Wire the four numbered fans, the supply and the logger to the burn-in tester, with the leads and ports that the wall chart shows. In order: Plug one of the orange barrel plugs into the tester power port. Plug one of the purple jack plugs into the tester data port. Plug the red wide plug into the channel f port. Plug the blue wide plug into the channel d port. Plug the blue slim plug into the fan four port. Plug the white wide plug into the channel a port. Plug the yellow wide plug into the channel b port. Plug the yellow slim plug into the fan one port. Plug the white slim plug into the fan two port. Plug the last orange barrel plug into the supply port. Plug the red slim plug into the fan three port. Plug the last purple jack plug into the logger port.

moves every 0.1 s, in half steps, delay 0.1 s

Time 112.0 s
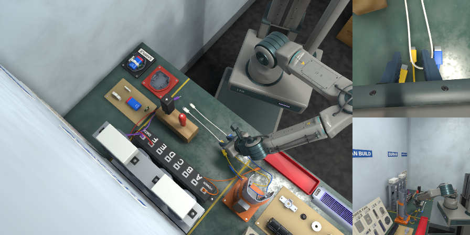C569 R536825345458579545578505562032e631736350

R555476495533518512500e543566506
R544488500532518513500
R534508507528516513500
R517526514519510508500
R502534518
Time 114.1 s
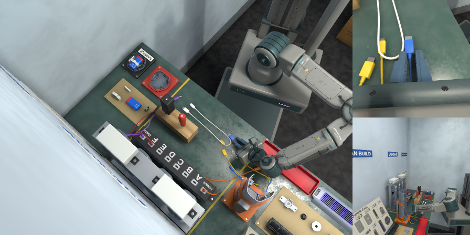C569 R544835349454563562580500560003e640757350

hold
hold
R502500504
R509498509
R515498513
R518498513
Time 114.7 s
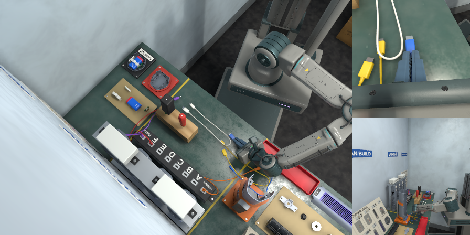C569 R545835350454563562580500560002e642756352

R513500509500500500524
R507500505
hold
hold
R500494500
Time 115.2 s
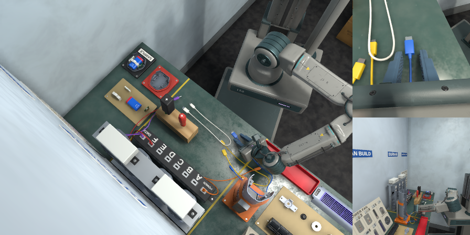C569 R548834352454563562580500560026e643756353

R500482500
R500480500
R500488500
hold
hold
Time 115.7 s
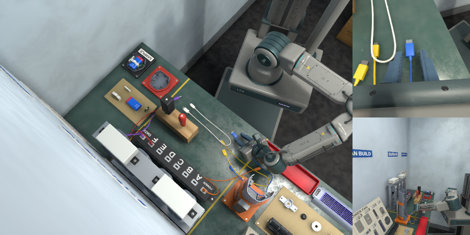C569 R548832352454563562580500560026e643753354

R487500511502498501497e503510500
R478504521
R479514522
R488520514
R497516505
R499506502500498500500
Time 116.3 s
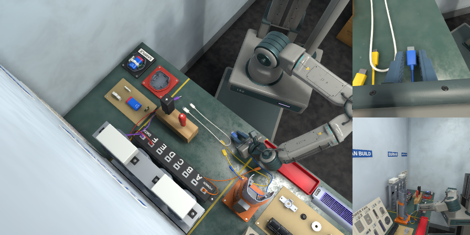C569 R544834355453562562580500560023e642756352

hold
hold
hold
R500500500500500500477
hold
